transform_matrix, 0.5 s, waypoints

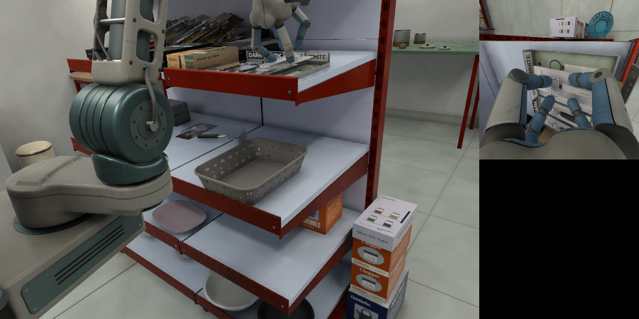R 612 -229 396, 49 -10 -87, -45 82 -35, 48, tips 0 -31 154, 37 0 157, 0 37 157, -25 0 153. Camera -245 -553 511, 79 45 -41, 46 -88 -8
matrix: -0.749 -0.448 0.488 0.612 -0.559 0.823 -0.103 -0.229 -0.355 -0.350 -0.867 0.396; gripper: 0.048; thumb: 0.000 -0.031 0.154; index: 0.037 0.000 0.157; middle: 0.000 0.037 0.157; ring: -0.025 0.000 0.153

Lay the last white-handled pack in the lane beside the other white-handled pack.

matrix: -0.749 -0.448 0.488 0.615 -0.556 0.826 -0.096 -0.253 -0.360 -0.343 -0.868 0.390; gripper: 0.034; thumb: 0.000 -0.030 0.154; index: 0.025 0.000 0.153; middle: 0.000 0.025 0.153
